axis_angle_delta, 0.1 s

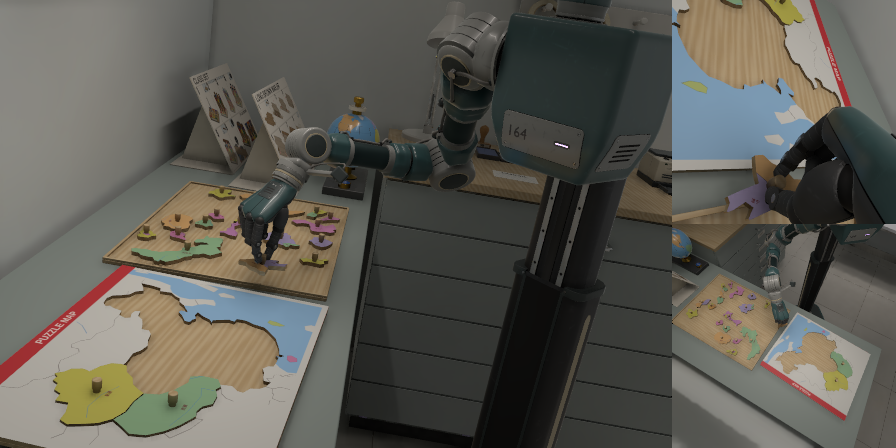R 283 -382 78, -1 0 -100, 98 18 -1, 1, tips 15 36 125, 16 59 126, 6 44 65, -10 41 58, -22 41 53. Base. Camera 959 545 564, -64 -70 -33, -76 63 14

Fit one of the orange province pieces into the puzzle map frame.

position: 5.6 -0.5 0.0; rotation: 0.00 0.01 -1.00 16.3; gripper: 0.0; thumb: 0.1 0.8 -0.2; index: 0.1 -0.9 -0.3; middle: 0.0 0.0 0.0; ring: 0.0 0.0 -0.1; little: 0.0 0.0 0.0
base: 0.0 0.0 0.0
